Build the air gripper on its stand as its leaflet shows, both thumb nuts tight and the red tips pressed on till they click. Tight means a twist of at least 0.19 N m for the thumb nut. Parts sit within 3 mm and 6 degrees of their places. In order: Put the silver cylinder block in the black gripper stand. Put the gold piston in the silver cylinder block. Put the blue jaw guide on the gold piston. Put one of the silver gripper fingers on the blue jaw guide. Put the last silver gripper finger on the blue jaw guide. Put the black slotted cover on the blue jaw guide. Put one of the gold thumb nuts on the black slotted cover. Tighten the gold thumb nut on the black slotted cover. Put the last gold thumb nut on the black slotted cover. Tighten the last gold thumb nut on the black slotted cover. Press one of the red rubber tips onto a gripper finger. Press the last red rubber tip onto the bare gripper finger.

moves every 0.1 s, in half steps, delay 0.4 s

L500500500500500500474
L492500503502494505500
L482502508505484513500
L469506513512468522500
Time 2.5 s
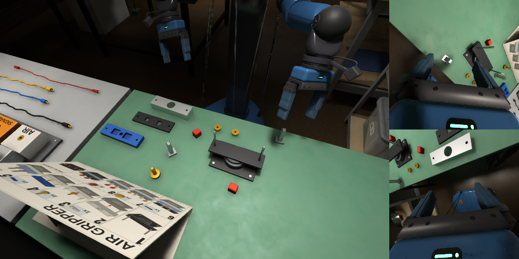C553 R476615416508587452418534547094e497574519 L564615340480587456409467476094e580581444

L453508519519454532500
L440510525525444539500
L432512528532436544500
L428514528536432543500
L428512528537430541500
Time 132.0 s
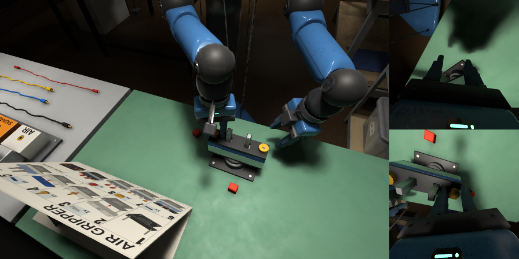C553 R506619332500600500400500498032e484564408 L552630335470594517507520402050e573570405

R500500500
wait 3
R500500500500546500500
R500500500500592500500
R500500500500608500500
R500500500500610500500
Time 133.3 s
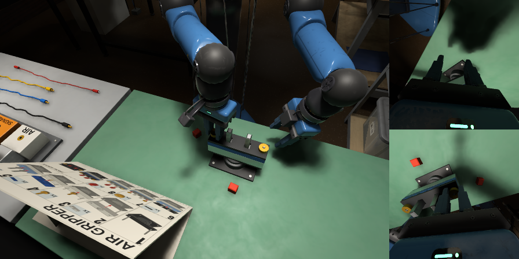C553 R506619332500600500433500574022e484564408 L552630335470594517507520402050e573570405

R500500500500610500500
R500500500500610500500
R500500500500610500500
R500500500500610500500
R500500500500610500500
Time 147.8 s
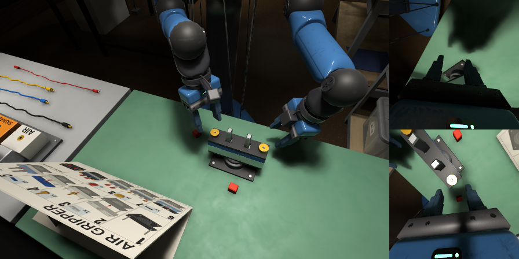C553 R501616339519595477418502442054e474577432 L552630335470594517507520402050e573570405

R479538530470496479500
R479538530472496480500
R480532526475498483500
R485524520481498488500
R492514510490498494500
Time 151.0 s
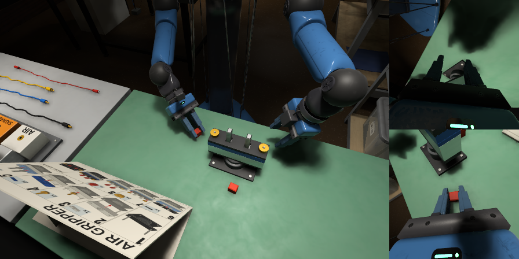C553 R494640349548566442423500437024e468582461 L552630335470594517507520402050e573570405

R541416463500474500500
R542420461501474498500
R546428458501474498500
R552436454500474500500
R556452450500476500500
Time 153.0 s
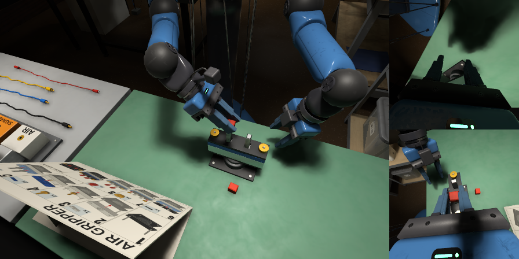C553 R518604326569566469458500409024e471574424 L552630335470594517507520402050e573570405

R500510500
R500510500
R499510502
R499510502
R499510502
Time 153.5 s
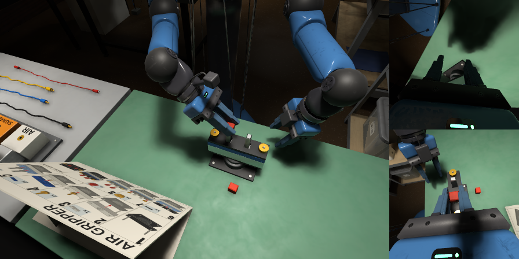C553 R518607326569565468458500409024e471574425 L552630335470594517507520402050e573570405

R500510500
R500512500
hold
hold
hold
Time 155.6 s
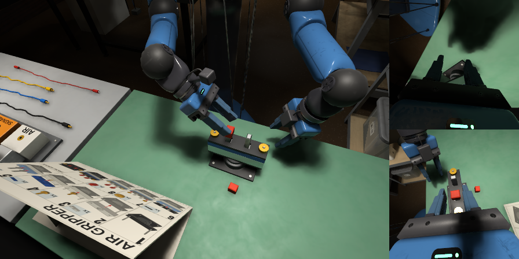C553 R513603329569566468458500409040e469575427 L552630335470594517507520402050e573570405

hold
hold
R488502514500504500500 L499500502504488500500
R470506531500506500500 L499500502511474500500
R451510549500510500500 L501500503520458500500
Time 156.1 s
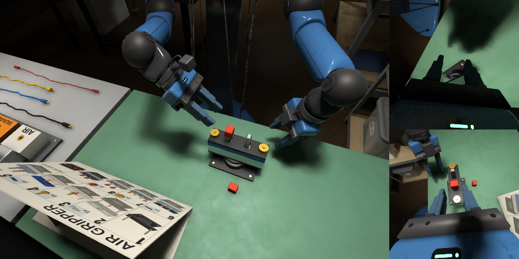C553 R507600331569565468458500409040e468576429 L552630335470594517507520402050e573570405

R437510563500514500500 L502498505527444498500
R430512570500514500500 L502500505531434498500
R429512572502514501500 L503500503536432498500
R426514573501516503500 L503500503538430496500
R427514571501516503500 L503500503542432494500
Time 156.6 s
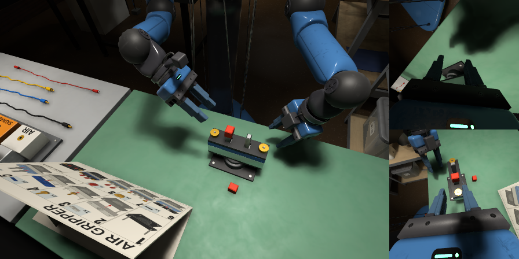C553 R499601339566566464453500412040e466580441 L552631335466592520530530410050e575569403

R426514573502516501500 L503500503542432492500
R427514571500514500500 L501500503542434492500
R430514570500514500500 L502500505544434492500
R434512564502514501500 L503500503547436491500
R451510549502510501500 L503500503550438490500
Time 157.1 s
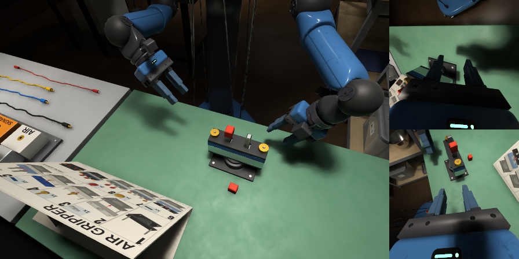C553 R479605359560567455440500420040e469582462 L553631336455586526576552461050e577567399

R468508530502506501500 L503500503550440488500
R483504515 L504500502551440487500
R494500504499502502500 L503500503553442487500
R500500500 L503500503551448487500
R500500500500500500500 L503500503547456487500
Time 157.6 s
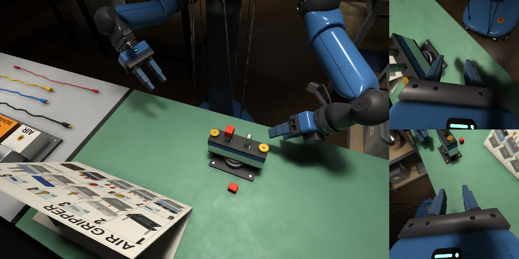C553 R463608376554567449431500427040e475581471 L554631337445577532582545535050e580564395

L502498501534466490500
L500500500522478494500
L499500502510490498500
L499498502503498499500
L502500501
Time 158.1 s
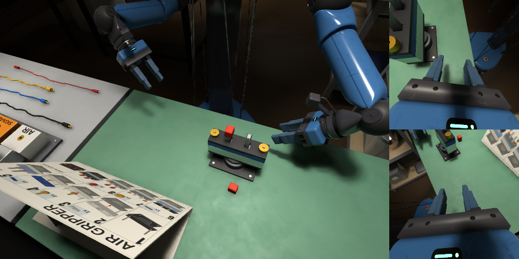C553 R461608377553567448430500428040e476581471 L554631338437568537556507582050e583558389

L500500500500500500500
hold
hold
B503501500
B508504500
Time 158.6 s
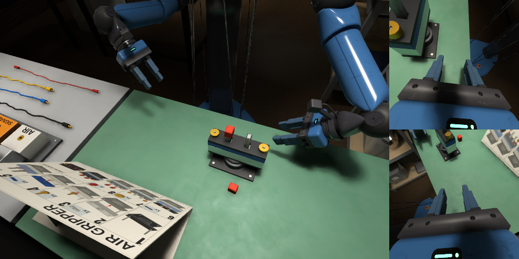C553 R461608377553567448430500428040e476581471 L554631338436567538550500586050e583558388

B513507500
B518509500
B523511500
B527513499
B530514499
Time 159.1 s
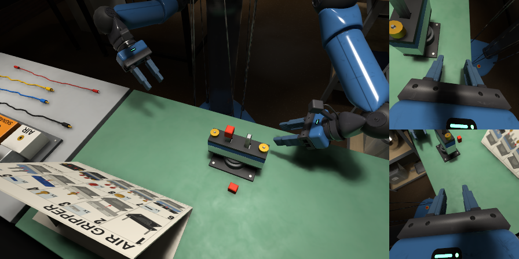C553 R462608374553567448430500428040e477581468 L555631336436567537550500587050e584558385

B533515500
R500500500 B534517500
B535517500
B535517500
B534516500
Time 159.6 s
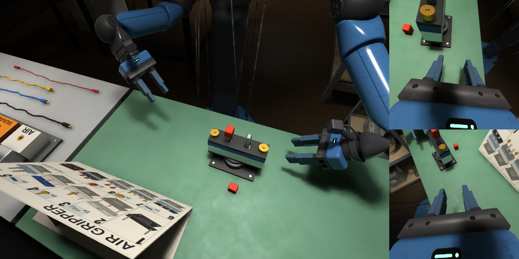C553 R468608358553567448430500428040e483581452 L561631319436567537550500586050e590558369

B532516499
B529514499
B526512500
B522510500
B517508500
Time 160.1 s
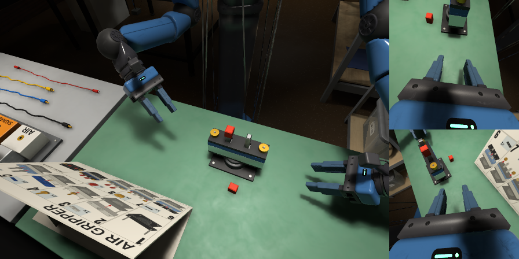C553 R476608336553567448430500428040e490581433 L568631297436567538550500586050e597558349

B511506500
B506503500
hold
hold
hold
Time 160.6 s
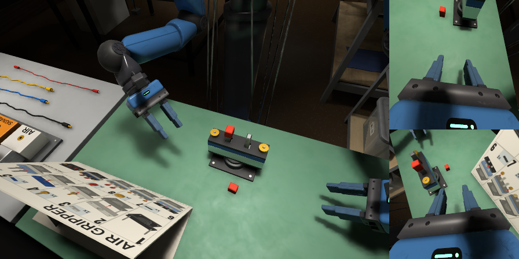C553 R479608326553567448430500428040e494581421 L572631288436567538550500586050e601558338

hold
hold
hold
L481500505
L458500513
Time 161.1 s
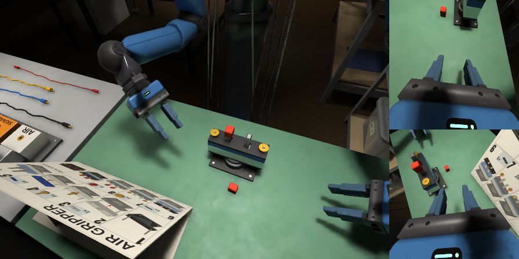C553 R479608327553567448430500428040e494581421 L571631288436567537550500586050e601558337

L432502522
L412502524
L402504526
L400506526
L398506527
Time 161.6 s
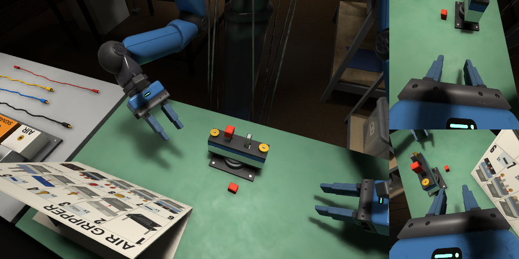C553 R479608326553567448430500428040e494581421 L563631290436567538551500586050e597562342

L398504527
L403502525
L412504524
L431502519
L454502511
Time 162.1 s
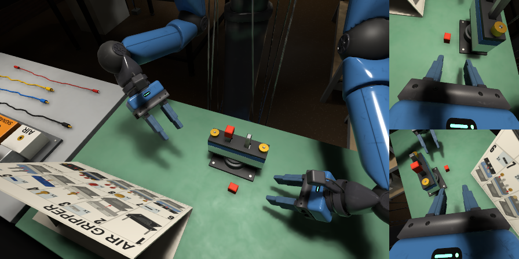C553 R479608326553567448430500428040e494581421 L535633297436567538551500586050e585567349

L479500504
hold
hold
L501500503
hold
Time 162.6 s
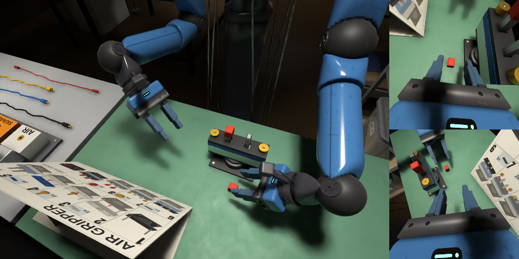C553 R479608326553567448430500428040e494581421 L519633301436567538551500586050e579567351

L497500501500500500492
L490508502
L481518505
L480528507
L484532506
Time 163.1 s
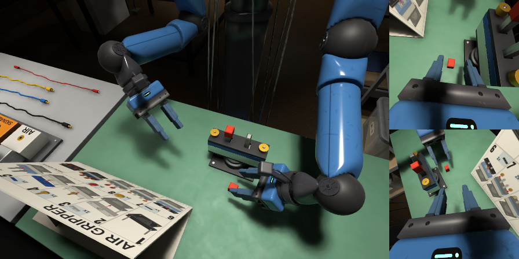C553 R479608326553567448430500428040e494581421 L519634302436567537550500586049e579567352

L490530502
L497524501
L500512500
hold
L501500498
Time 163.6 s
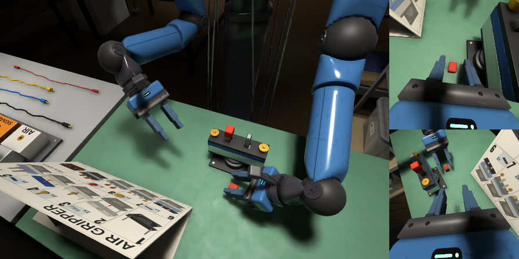C553 R479608326553567448430500428040e494581421 L515641303436567538551500586042e576564348

L500500500500500500460
L500500500500500500460
L500500500500500500460
hold
L500498500500500500465
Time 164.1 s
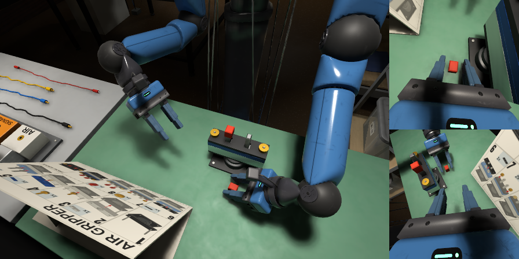C553 R479608326553567448430500428040e494581421 L515643303436567538550500586042e575563346

hold
hold
hold
hold
hold
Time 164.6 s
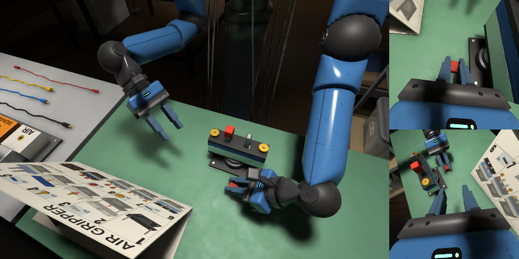C553 R479608326553567448430500428040e494581421 L515643303436567538550500586019e575563346

L501480498492504503500
L499458497482510508500
L497448501466522514500
L494448500448534520500
L489456495437544521500
L487464495431548521500
L486468492429550520500
L488470493428550516500
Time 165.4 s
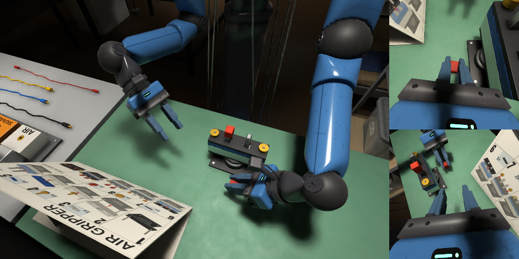C553 R479608326553567448430500428040e494581421 L514634302435569532560521578019e579570357

L490470494426550510500
L492470499427552509500
L494470500427552504500
L497472501426552500500
L500474504427552498500
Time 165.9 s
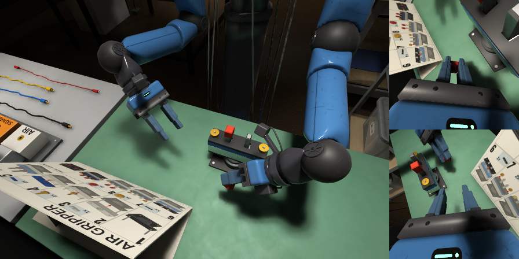C553 R479608326553567448430500428040e494581421 L511624300434574513575566506019e580575367

L501476507429554494500
L505476509428554490500
L508478512430554486500
L511480515432554482500
L514480519430554480500
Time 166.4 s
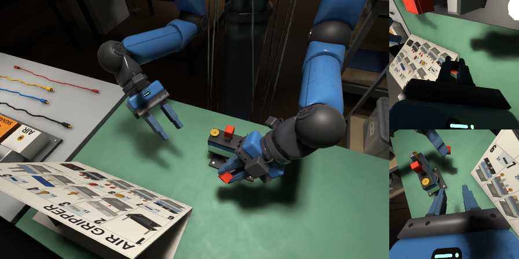C553 R479608326553567448430500428040e494581421 L510617301435576495560548436019e583579377

L516480520432552476500
L518482520434552472500
L517482522435554469500
L517482522437554465500
L518482520438552461500
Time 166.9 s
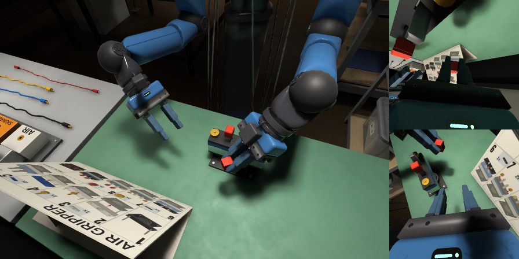C553 R479608326553567448430500428040e494581421 L513611305440576476518484403019e587581388

L518482520441552460500
L518482520442552456500
L518482520444552453500
L517480522445550449500
L517480522448550448500
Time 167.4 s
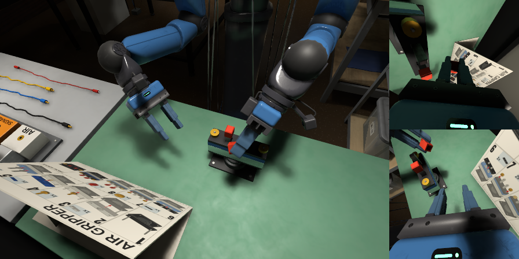C553 R479608326553567448430500428040e494581421 L519605311449574457454434440019e594582399

L517482522451550445500
L518484520453548441500
L515494517460542446500
L512506514465536453500
L506520507476526464500
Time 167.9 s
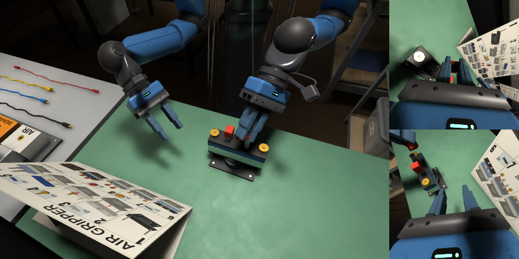C553 R479608326553567448430500428040e494581421 L524600317460571442411454506019e601581406

L502528501486516477500
L501518498492508488500
L502506501
hold
hold
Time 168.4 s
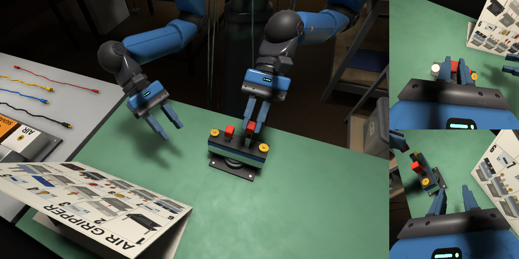C553 R479608326553567448430500428040e494581421 L526603320468567433409498541019e605581408

L500500500
L500504500
L500508500502500501500
L500510500
L500510500
L499510502
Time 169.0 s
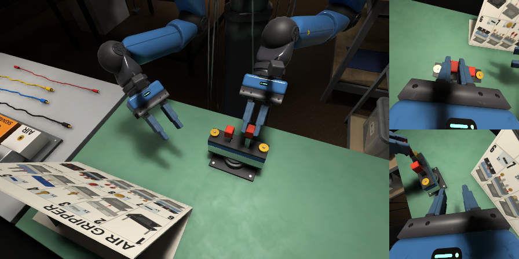C553 R479608326553567448430500428040e494581421 L526604320469566432409500542019e606581409

L499510502
L500510500
L500512500
L500510500
L500510500
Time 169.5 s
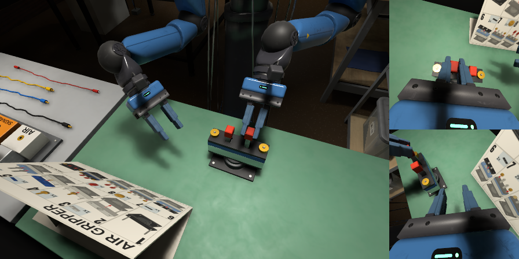C553 R479608326553567448430500428040e494581421 L526606320469567432409499542019e606580409

L500510500
L500508500
L501510503
L501512503
hold
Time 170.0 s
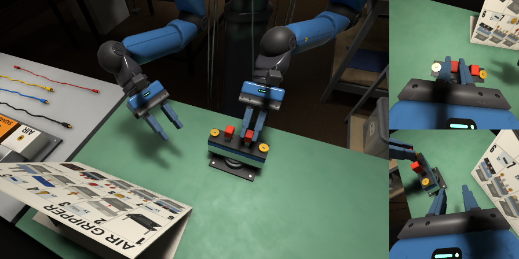C553 R479608326553567448430500428040e494581421 L526609320469567433409499542019e606580409

hold
L500506500
L500504500503500499516
hold
L499502502
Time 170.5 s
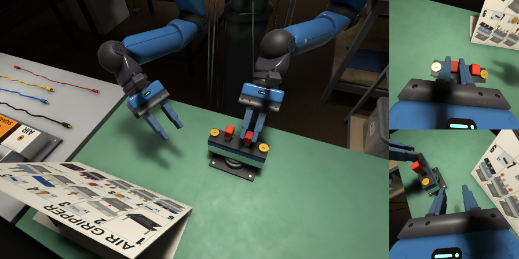C553 R479608326553567448430500428040e494581421 L526610320468566432409500542019e607580409

hold
hold
L500500500
L502496501
L502480505
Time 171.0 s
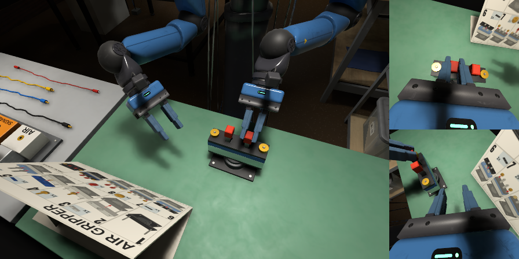C553 R479608326553567448430500428040e494581421 L526610320469567432409500542032e607580409

L505464513
L514458530
L521464543
L520474545
L518484536
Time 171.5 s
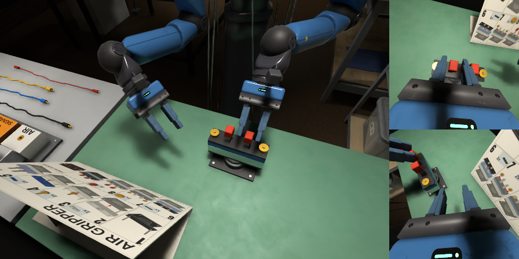C553 R479608326553567448430500428040e494581421 L527606321469567433409500542035e607580410

L509492519
hold
hold
hold
L515498491503496503515
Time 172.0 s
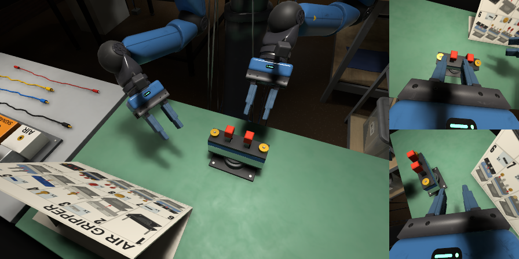C553 R479608326553567448430500428040e494581421 L532600331469567432409500542035e615578413

L532496481505490509500
L548494468508484512500
L562492456511478515500
L570492451510476517500
L570492451510474517500
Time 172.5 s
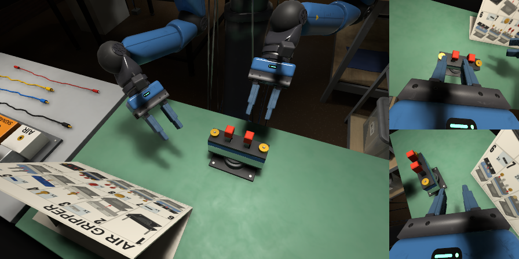C553 R479608326553567448430500428040e494581421 L535600329469567433408496539045e615578415

L569492453510474517500
L564492455508476516500
L549494466506482511500
L533496477506488507500
L518498488503494503500
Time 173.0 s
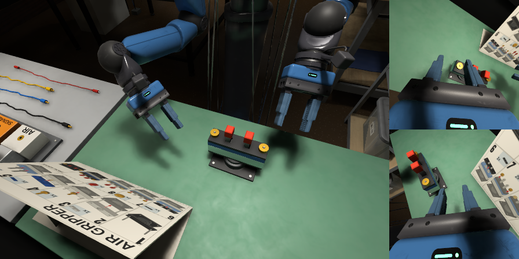C553 R479608326553567448430500428040e494581421 L553598316473569433404478516050e607578422

hold
hold
hold
hold
hold
